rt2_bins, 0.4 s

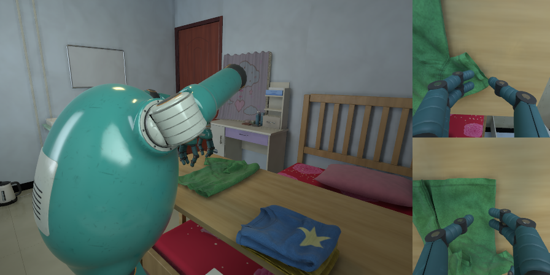R 355 121 904, 0 0 -100, -4 100 0, 26, tips 0 -22 145, 12 21 146, -12 21 147. L 573 243 870, 0 0 -100, -3 100 0, 24, tips 0 21 145, 12 -21 147, -12 -20 147. Base. Camera -276 -666 1273, 66 71 -24, 73 -68 1

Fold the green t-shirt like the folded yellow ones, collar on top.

0 105 139 115 128 128 128 202 128 128 128 128 128 128 128 128 128 128 128 128 128 128 128 206 128 128 128 128 128 128 128 128 128 128 128 128
